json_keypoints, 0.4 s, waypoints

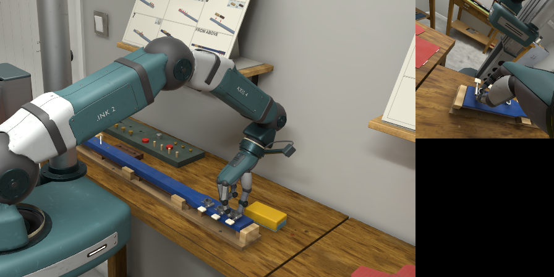R 114 508 942, 18 -5 -98, -30 -95 -1, 4, tips 15 34 124, 16 61 125, 6 45 63. Base. Camera 744 -266 1547, -63 67 -39, 71 70 5
{"arm": {"points": [91.8, 513.9, 1059.6, 117.2, 519.5, 941.9, 110.0, 496.5, 941.7], "thumb": [15.2, 34.0, 124.1], "index": [16.1, 61.4, 124.8], "middle": [6.5, 44.7, 62.8]}, "base": [0.0, 0.0, 0.000]}

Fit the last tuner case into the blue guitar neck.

{"arm": {"points": [94.0, 514.8, 1059.6, 118.9, 518.2, 941.8, 112.7, 499.2, 941.7], "thumb": [16.9, 51.4, 118.4], "index": [18.5, 45.0, 118.7], "middle": [6.4, 44.7, 62.7]}, "base": [0.1, 0.0, 0.000]}
